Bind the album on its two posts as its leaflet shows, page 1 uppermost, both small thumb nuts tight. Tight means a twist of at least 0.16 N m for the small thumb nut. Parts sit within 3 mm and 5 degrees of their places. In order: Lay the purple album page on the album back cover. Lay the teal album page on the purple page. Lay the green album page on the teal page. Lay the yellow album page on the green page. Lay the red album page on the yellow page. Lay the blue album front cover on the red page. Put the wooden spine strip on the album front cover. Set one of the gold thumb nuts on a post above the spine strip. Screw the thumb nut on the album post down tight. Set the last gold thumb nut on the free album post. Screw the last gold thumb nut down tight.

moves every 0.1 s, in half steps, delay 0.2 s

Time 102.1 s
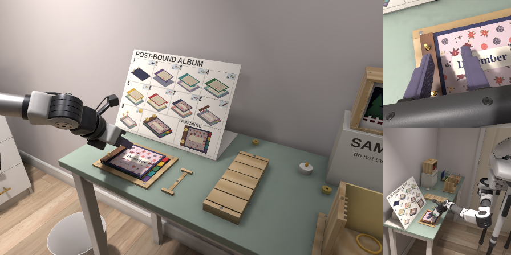C529 R452604414534573559587500450036e350535346

R623502457e598552612
R626498467
R628502475501500502500
R629502485e638534592
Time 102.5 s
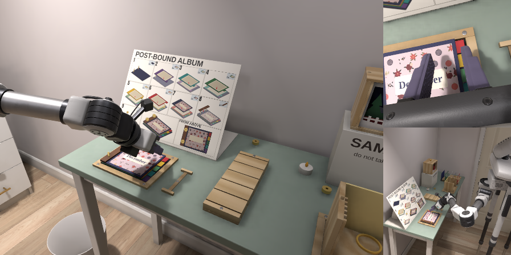C529 R477604405534573560587500451036e364544366

R629500493e642526577
R628500506e639516561
R626500521
R624500534
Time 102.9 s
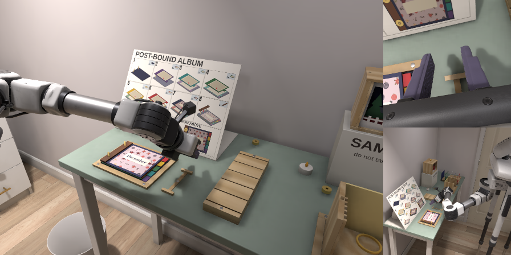C529 R503604402533573560587500451036e391552385

R619500548
R615498562
R606500574
R598500585499498498500e590492504
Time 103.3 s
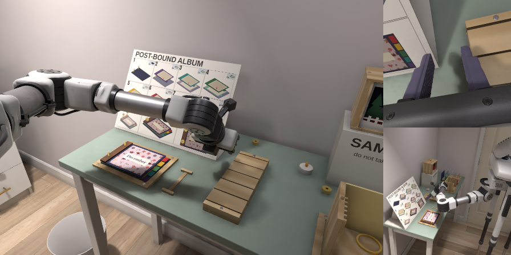C529 R527604409533573560588501452036e417554392

R587502590
R575504589
R557508578
R537508558
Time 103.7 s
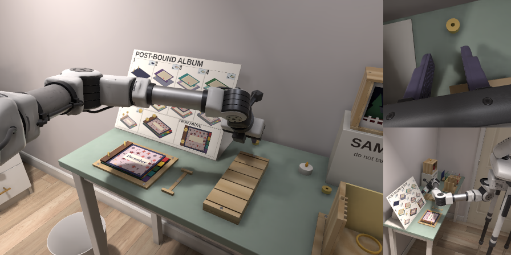C529 R545604423532574560588500453036e435553393

R521504538
R507502519
hold
hold
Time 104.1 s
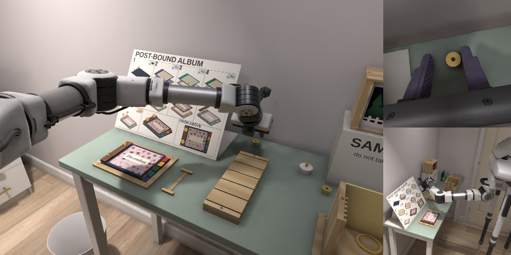C529 R554606435532574560588500452036e444554392

hold
R504514501
R508530500
R509540502
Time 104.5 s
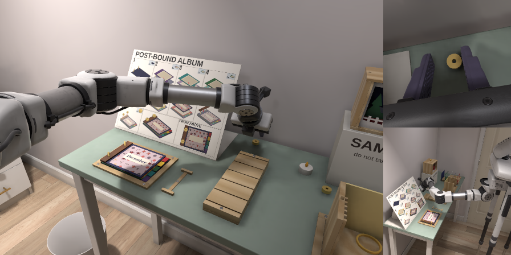C529 R554606436533573560588500452036e444554392

R505538505
R503528503
R502520501500500500464
hold
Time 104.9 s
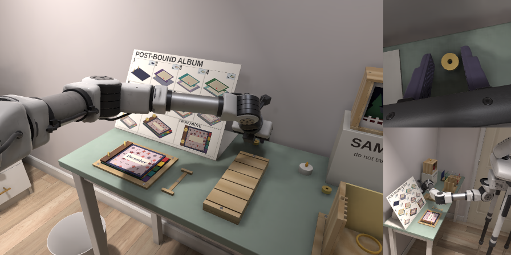C529 R555613436532573560588500452036e446557391

hold
hold
hold
hold
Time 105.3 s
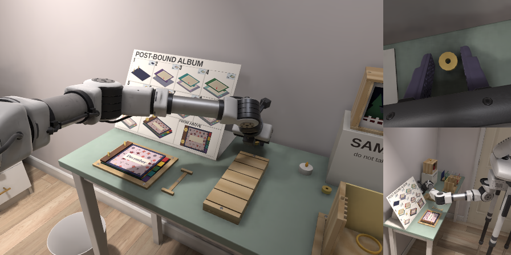C529 R556615436532573560588500452027e447559391

R500498500
R499486498
R495470491
R484450473500496500500
R472440452500494500500
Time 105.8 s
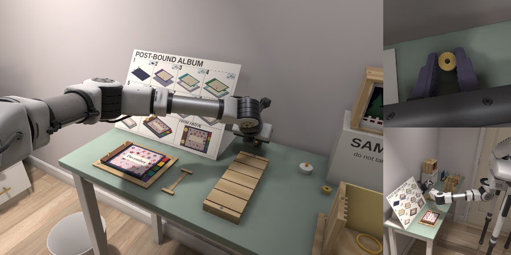C529 R556614436532573560588500452022e447558391

R454442430500492500500e461470511
R433454417501490502500
R413474412501488502500
R398490418500488500500
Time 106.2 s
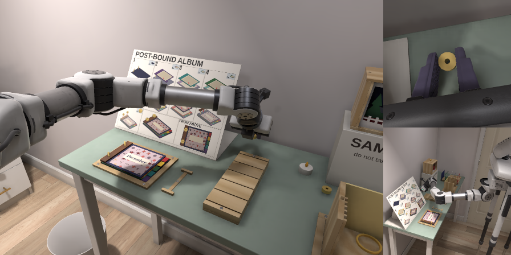C529 R550603428531573561589500455022e441553393

R388500432500488500500
R381502446498488501500
R375500462499488502500
R369500478499488502500e391494482
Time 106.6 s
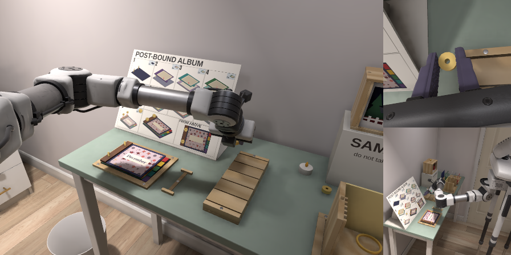C529 R531600412526573564593499462022e427553393

R367500493500488500500e380490473
R367502506500488500500e373488463
R368502518498488501500
R369502528498488501500
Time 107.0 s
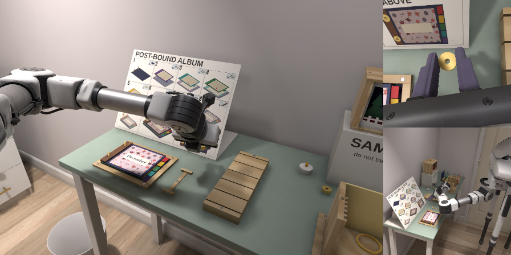C529 R506600407521573565595500469022e405552390

R369500536500488500500
R372500542500488500500e387478423
R378502546500490500500e401476420
R383506549500490500500e411476419
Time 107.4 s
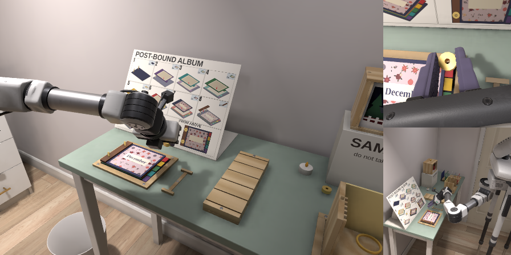C529 R483600411517573566597499476022e380550378

R395512548500490500500
R410520544500490500500
R435522535
R458516522500496500500
